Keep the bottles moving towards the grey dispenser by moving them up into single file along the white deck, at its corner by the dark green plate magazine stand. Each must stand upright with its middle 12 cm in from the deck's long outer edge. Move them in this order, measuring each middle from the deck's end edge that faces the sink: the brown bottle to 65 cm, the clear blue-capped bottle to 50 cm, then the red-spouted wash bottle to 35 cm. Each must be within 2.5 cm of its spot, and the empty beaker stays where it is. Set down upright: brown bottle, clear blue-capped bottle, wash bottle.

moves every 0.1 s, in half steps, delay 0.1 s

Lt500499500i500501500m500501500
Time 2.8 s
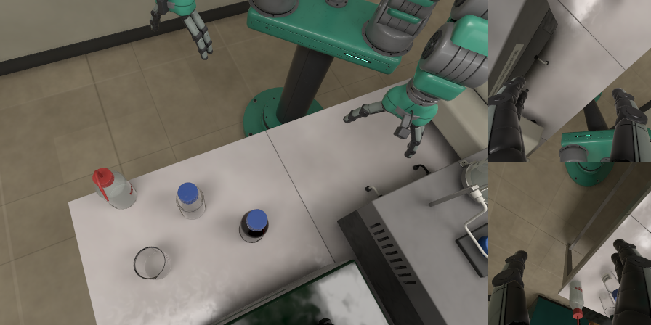C566 R472637390500600500587500451126t500425646i512574647m488574647e510544435 L585638330500600500413500549126t500575645i512426647m488426647e610548384

L487504492t500494500i500506500m500506500
L466508482497500503500t500488500i500512500m500512500
L445514468493502504500t500488500i500512500m500512500
L427518457489504506500t500490500i500511500m500511500
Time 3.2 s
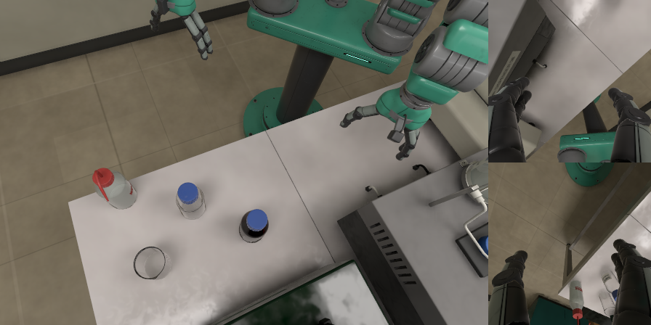C566 R472637390500600500587500451126t500425646i512574647m488574647e510544435 L579640326499600498413500550110t500565646i512437647m488437647e606550381

L414520451486504509500t500493500i500511500m500511500
L409522450483504512500t500495500i500511500m500511500
L409522450479506513500t500495500i500509500m500509500
L412522451477506514500t500494500i500504500m500504500
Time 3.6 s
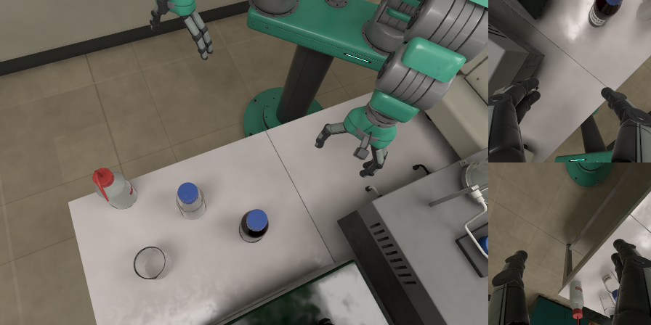C566 R472637390500600500587500451126t500425646i512574647m488574647e511544435 L563644316493599490415499552093t500558646i512448647m488448647e598555377

L411522450478506516500t500493500i500503500m500503500
L411522450478506516500t500499500i500504500m500504500
L411524450479506513500t500487500i500515499m500515499
L412522451479506513500t500498500i500501500m500501500
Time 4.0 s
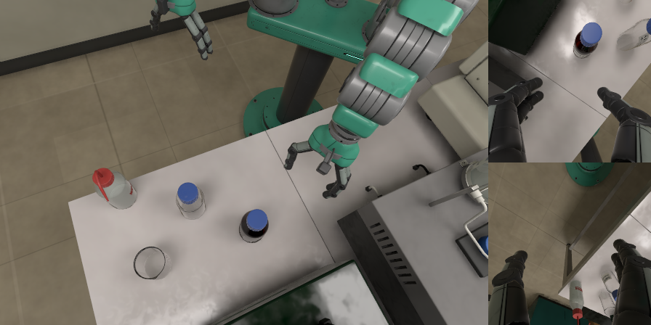C566 R472637390500600500587500451126t500425646i512574647m488574647e511544435 L544648305483596476417499556083t500552646i512453647m488453647e589562373

L417518454483504512500t500491500i500504500m500504500
L430516460486502509500t500503499i500493500m500493500
L446514470489502506500
L461510479493502504500
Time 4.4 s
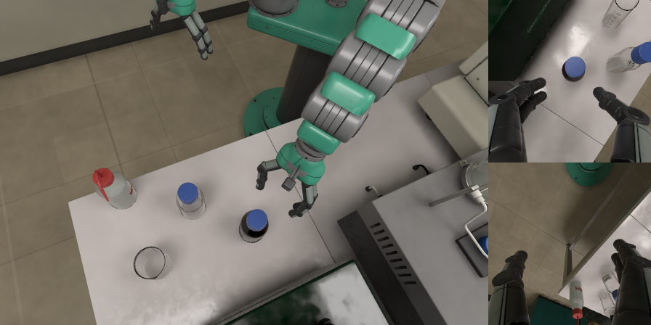C566 R472637390500600500587500451126t500425646i512574647m488574647e511544435 L528652296477592468419500558074t500546646i512456647m488456647e580571369

L477506487
hold
L497500499
hold
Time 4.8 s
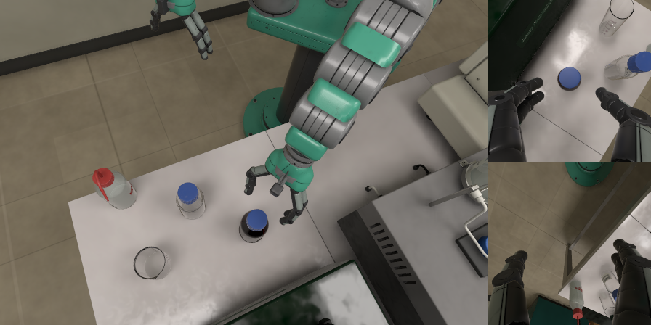C566 R472637390500600500587500451126t500425646i512574647m488574647e510544435 L524653293476591466419500559079t500549645i512453646m488453646e577575367

Lt500498500i500501500m500501500
L499514496t500494500i500505500m500505500
L494536489
L489554485i500505500m500505500
L486562484t500496500i500505500m500505500
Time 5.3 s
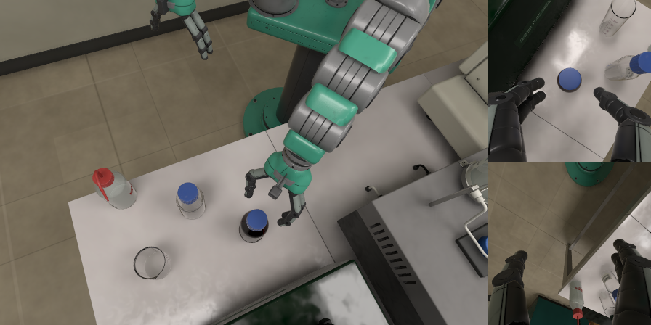C566 R472637390500600500587500451126t500425646i512574647m488574647e510544435 L523657292476591466419500559072t500545645i512456646m488456646e576577366

L489558485t500496500i500505500m500505500
L491546486t500495500
L493526492t500483498i500513499m500513499
Lt500496500i500504500m500504500
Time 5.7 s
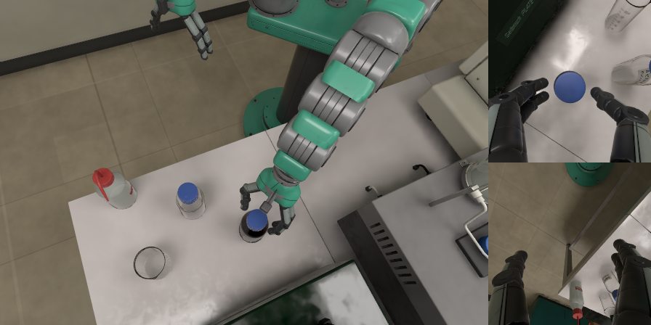C566 R472637390500600500587500451126t500425646i512574647m488574647e510544435 L521668289476591466419500559062t500540645i512461646m488461646e573585361

L500500500t500502500i500499500m500499500
Lt500502501i500501501m500501501
Lt500501500i500508500m500508500
Lt500500501i500512500m500512500
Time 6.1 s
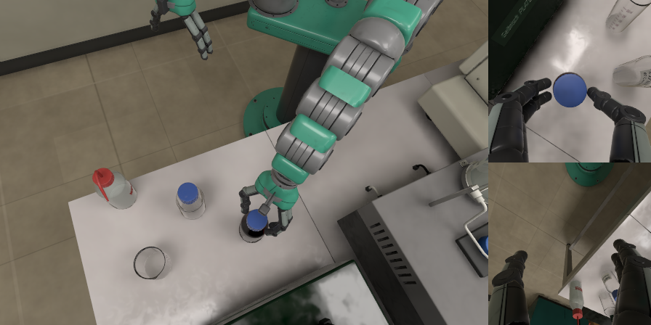C566 R472637390500600500587500451126t500425646i512574647m488574647e510544435 L520669288476591466419500559053t500536645i512465647m488465647e573586361

Lt500501500i500512500m500512500
Lt500495499i500502499m500502499
Lt500483496i500508497m500508497
Lt500471491i500516494m500516494
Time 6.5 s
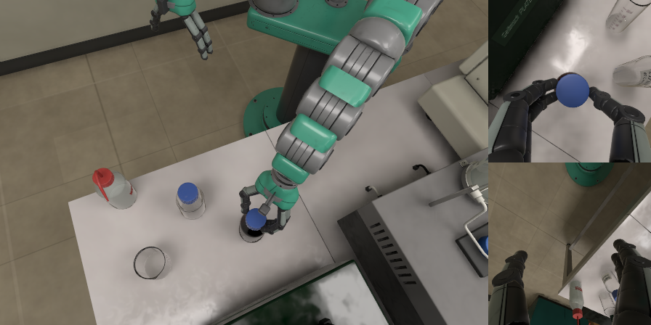C566 R472637390500600500587500451126t500425646i512574647m488574647e510544435 L520669288476591466419500559043t500536645i512476647m488476647e573586361

Lt500466487i500525491m500525491
L500496500i500526490m500525490
L500486500t500467486i500529489m500528489
L500474500t500467487
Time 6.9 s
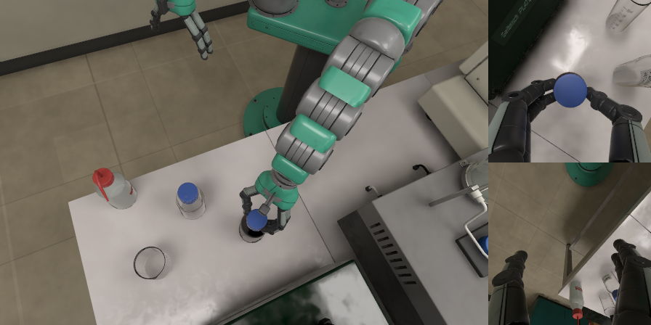C566 R472637390500600500587500451126t500425646i512574647m488574647e510544435 L520669288476591466419500559038t500530644i512475646m488475646e573586361

L500466500m500527490
L500460500
L500464500
L500472500
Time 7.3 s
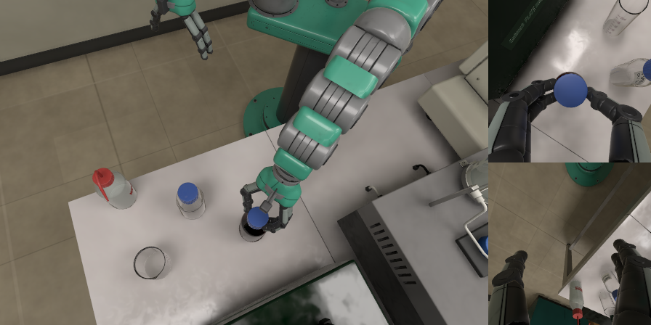C566 R472637390500600500587500451126t500425646i512574647m488574647e510544435 L520662288475591466419500559037t500530645i512475646m488476646e574582362

L500484500
hold
hold
L501498504
